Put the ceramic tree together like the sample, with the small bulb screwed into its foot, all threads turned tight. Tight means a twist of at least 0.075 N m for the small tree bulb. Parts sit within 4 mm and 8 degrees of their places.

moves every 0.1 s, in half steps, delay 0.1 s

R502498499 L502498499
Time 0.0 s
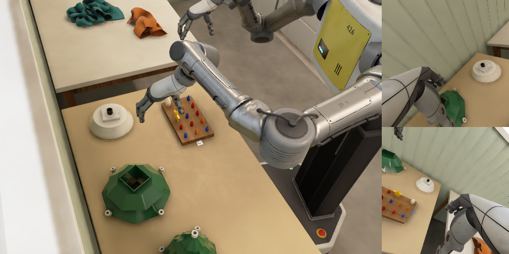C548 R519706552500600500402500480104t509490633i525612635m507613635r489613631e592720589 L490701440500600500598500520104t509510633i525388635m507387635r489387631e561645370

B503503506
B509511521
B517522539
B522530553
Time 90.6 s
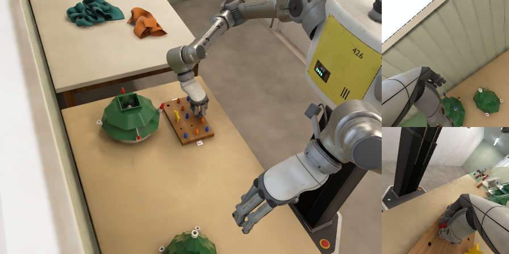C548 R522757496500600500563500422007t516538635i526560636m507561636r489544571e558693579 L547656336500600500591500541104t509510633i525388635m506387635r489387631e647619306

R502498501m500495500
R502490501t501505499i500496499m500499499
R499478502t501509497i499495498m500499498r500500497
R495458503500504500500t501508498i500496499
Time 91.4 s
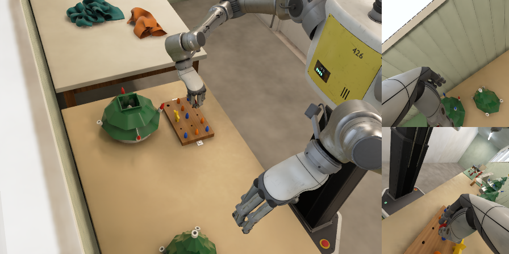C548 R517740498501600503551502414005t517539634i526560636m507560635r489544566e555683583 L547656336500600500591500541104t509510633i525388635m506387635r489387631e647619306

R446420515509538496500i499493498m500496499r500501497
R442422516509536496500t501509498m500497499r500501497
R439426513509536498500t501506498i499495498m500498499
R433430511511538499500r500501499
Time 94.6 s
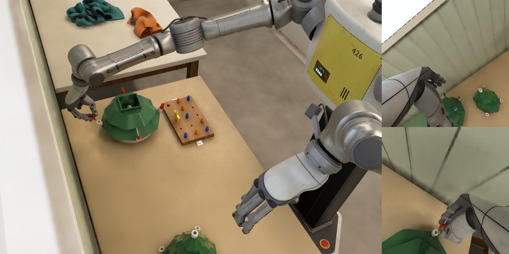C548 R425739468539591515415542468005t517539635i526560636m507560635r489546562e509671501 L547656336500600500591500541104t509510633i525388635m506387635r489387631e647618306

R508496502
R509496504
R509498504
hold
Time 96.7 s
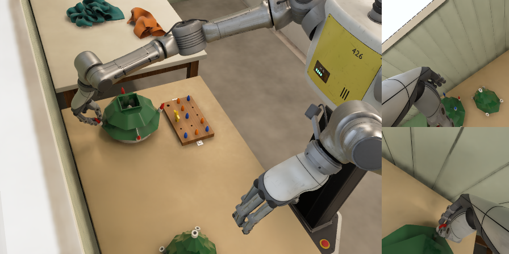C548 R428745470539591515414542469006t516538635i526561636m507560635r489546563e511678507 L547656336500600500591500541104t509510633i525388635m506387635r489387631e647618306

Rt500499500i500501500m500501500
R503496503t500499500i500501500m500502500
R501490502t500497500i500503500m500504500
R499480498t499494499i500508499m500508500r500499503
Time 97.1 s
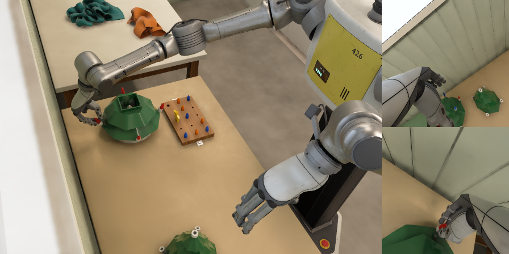C548 R428745470539591515414542469010t516536635i526562636m507563635r489546562e511677507 L547656336500600500591500541104t509510633i525388635m506387635r489387631e647618306

R499462489500496500500t499492499i499510499m500510500r500499506
R507448479498492501500t498490500i499511500m500511501r500498507
R529440462495484503500t498490500i499511500m500511500r500499506
R551442445493476504500t498489500i500511500m500511500
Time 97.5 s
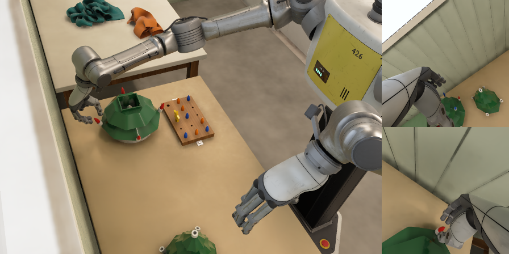C548 R430736465537592516416540463033t514526634i525575635m507575636r489544569e510676510 L547657336500600500591500541104t509510633i525388635m506387635r489387631e647618306

R565448434491472504500t498489500i500511500m500511500r500500502e504508532
R571454427489470503500t498489499i500511500m500511500
R570460423489468501500t498489500i500511500m500511500
R571464419489468501500t498490500i500510500m500510500
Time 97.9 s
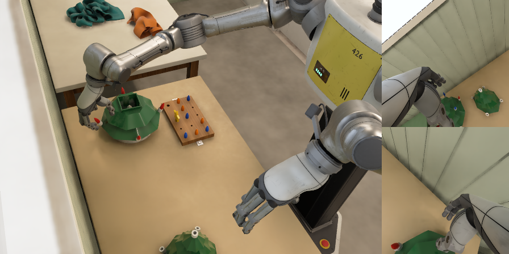C548 R443726450529594517425534444060t512513634i525589635m507589635r489544571e511678516 L547656336500600500591500541104t509510633i525388635m506387635r489387631e647619306

R569468417489470503500i500507500
R571472417491470504500
R569472417491468504500
R569474417489468503500
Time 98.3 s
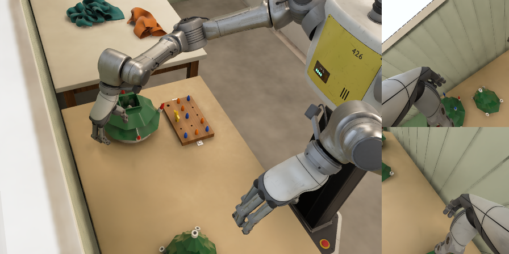C548 R457720433522596517438527426073t511506634i525595635m507595635r489544571e512680513 L547656336500600500591500541104t509510633i525388635m506387635r489387631e647619306

R570476415489468503500
R567478416491470504500
R567478416491470504500
R567480416489470503500e499498454
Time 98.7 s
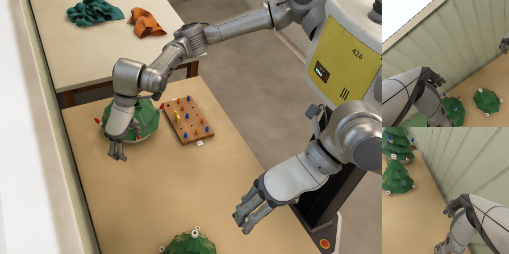C548 R470716414515598515456520412073t511506634i525596635m507595635r489544571e512682505 L547656336500600500591500541104t509510633i525388635m506387635r489387631e647619306

R567482418489470503500
R567484416489468503500
R567484416489468503500
R567486416490470506500
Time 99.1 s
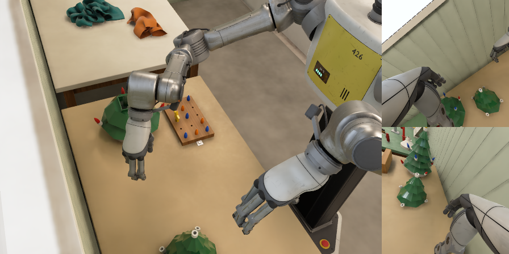C548 R484713396510599510477512404073t511506634i525596635m507595635r489544571e513681495 L547656336500600500591500541104t509510633i525388635m506387635r489387631e647619306

R567490416490470506500
R565492416489470503500
R567496418489470503500
R565496418488470505500
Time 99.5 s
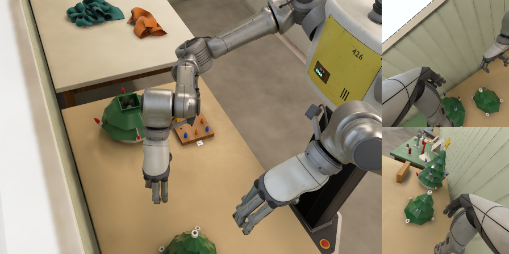C548 R497711377504600505498505400073t511506634i525596635m507595635r489544571e516681482 L547656336500600500591500541104t509510633i525388635m506387635r489387631e647619306

R567502416490468506500
R565506418490470506500
R561514423488472505500
R554520434491474504500
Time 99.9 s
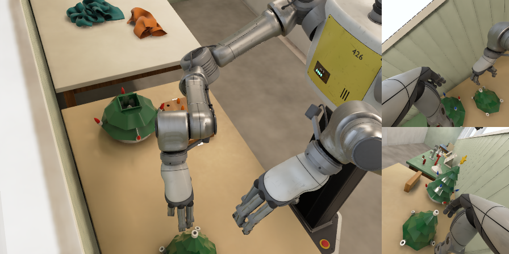C548 R511713359500600499520499402073t511506634i525596635m507595635r489544571e521680468 L547656336500600500591500541104t509510633i525388635m506387635r489387631e647619306

R541518455493480502500
R525512474493488502500
R511506490
hold
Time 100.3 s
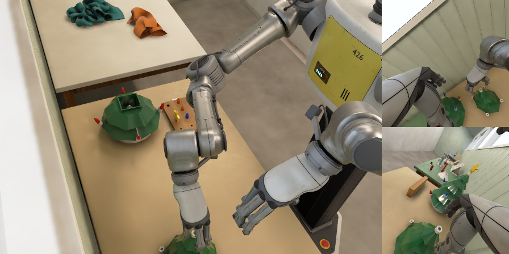C548 R516716351499600495530496405073t511506634i525596635m507595635r489544571e524681462 L547656336500600500591500541104t509510633i525388635m506387635r489387631e647619306

R501498504
R501498504500500500500
R501502502i500498500m500498500
R501514504i500499500m499500500
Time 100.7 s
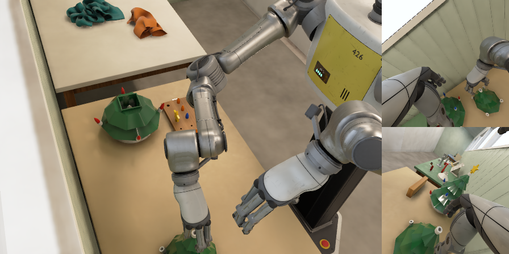C548 R516717351499600495530496405073t511506634i525595635m507595635r489544571e524681462 L547656336500600500591500541104t509510633i525388635m506387635r489387631e647619306

R501530504t500504500i500497500m500498500
R498546506t500500499
R499556504t500502500i500499500
R501558504500500500500t500502500i500498500m500497500
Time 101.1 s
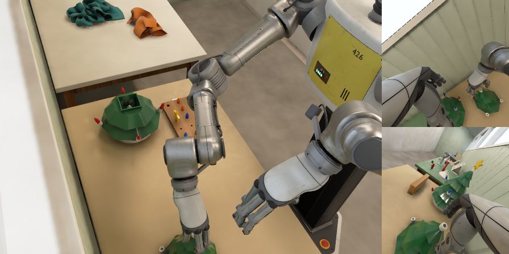C548 R516726352499600495530496405070t512507634i525593635m507594635r489544571e526685462 L547656336500600500591500541104t509510633i525388635m506387635r489387631e647619306

R503552505t500502500i501500500m500499500
R503536503t500501500i500501500
R501522502i500501500m500501500
hold
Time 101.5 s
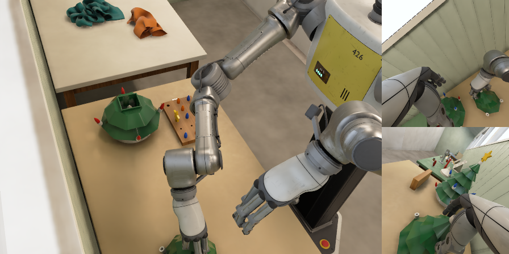C548 R516735352499600496530496405067t512509634i526593635m507592635r489544571e529688462 L547656336500600500591500541104t509510633i525388635m506387635r489387631e647619306

hold
hold
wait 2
R498496506
hold
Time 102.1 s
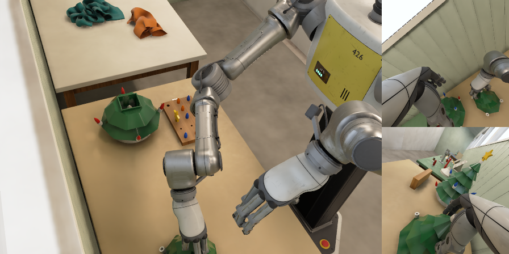C548 R516735352499600496530496405068t512509634i526593635m507593635r489544571e529688462 L547656336500600500591500541104t509510633i525388635m506387635r489387631e647619306

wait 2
Rt500503500i500496500m500497500
Rt501506500i500493500m500493500
Rt501509500i500490500m500490500
Rt502510500i500489500m500489500
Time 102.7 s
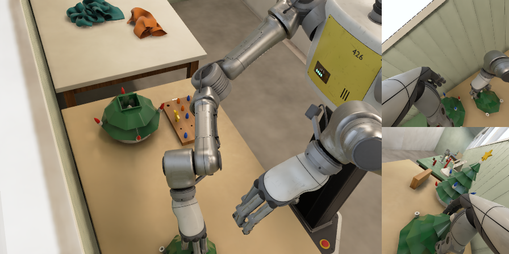C548 R516735352499600496530496405060t512513634i526589635m507588635r489544571e529688462 L547656336500600500591500541104t509510633i525388635m506387635r489387631e647619306

Rt502509500i500501500m500499500
Rt500509499i499496500m500497499r500500499
Rt501521496i499491498m500492497r500500497
Rt502529493i498483497m499485495
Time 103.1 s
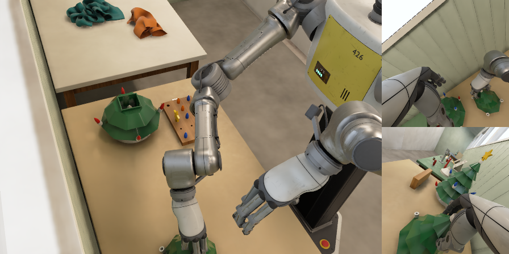C548 R516735352499600496530496405052t513518634i526587636m507585636r489544570e529688462 L547656336500600500591500541104t509510633i525388635m506387635r489387631e647619306

R502494501t502528493r500500497
R501490502t502530492i498482497m499483495r500500497
R501480504t502530493m500483496r500500497
R497466512t502530493r500500497
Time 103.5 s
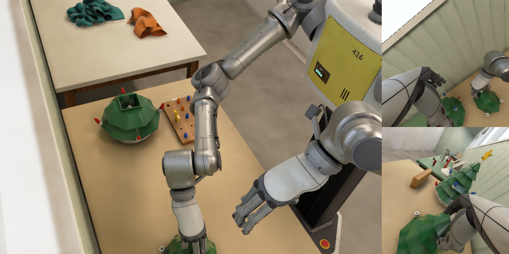C548 R516735352499600496530496405049t513519634i525585635m506584635r489544566e528688462 L547657336500600500591500541104t509510633i525388635m506387635r489387631e647619306

R492452523500502500500t502530493r500501497
R485438542t502531492r500501497
R478432560500502500500t502531492r500501497
R470432577500504500500t502531492
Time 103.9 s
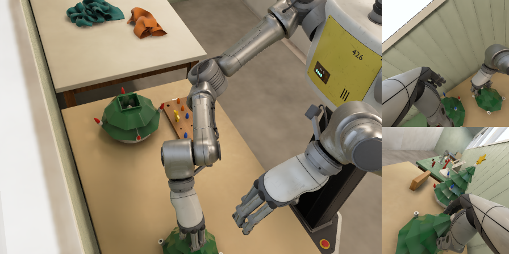C548 R513725358499600496529496404049t513519634i526585635m507583635r489545563e523686470 L547657336500600500591500541104t509510633i525388635m506387635r489387631e647619306

R463438587500504500500t502531492r500501498
R459442593501504498500t502531492e464482575
R458448597502504499500t501530492r499502499e469482579
R458452599502506499500t501530492e474482578
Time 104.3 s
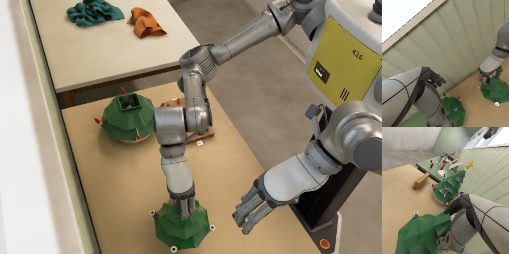C548 R505713375498600495526496404049t513519634i526585635m507583635r489546560e516684486 L547656336500600500591500541104t509510633i525388635m506387635r489387631e647619306

R457454600t501530492e479484579
R457456602501504498500t501530493e481482580
R457460602500504500500t501530493e486482579
R455462602500506500500t501531493e488480577
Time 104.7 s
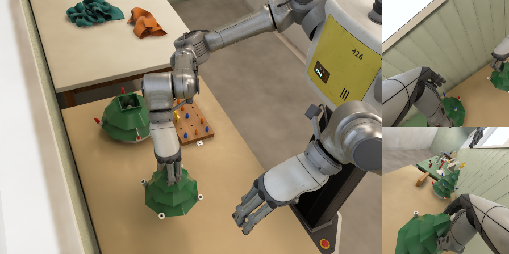C548 R496705395498600495523496403049t513518634i526585635m507583635r488547560e512681504 L547656336500600500591500541104t509510633i525388635m506387635r489387631e647619306

R454464604t501531493
R454466604502504499500t501531493i499483498
R456466604502504499500t501531492
R456468604501506498500t501531492
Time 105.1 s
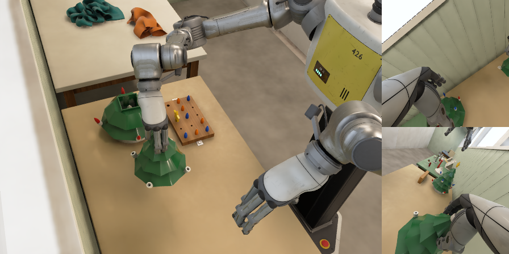C548 R487699416498600496520496402049t513518634i526585635m507583635r488547560e512677521 L547656336500600500591500541104t509510633i525388635m506387635r489387631e647619306

R454470606500506500500t501531492i498483497
R454474606t501531492
R454476604502504501500t501531492
R456478604502506499500t501531492
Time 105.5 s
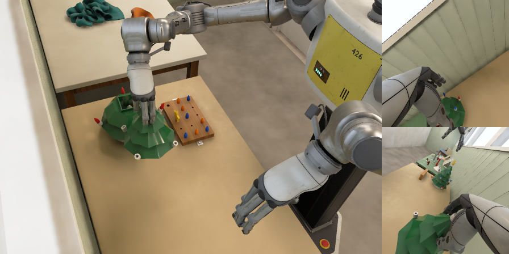C548 R477694438498600495517496401049t513518634i526585635m507583635r488547560e514673537 L547656336500600500591500541104t509510633i525388635m506387635r489387631e647619306

R456480604501506498500t501531492
R456484604500504500500t501531492
R456490604502504501500t501531493
R457498602502506501500t501531492
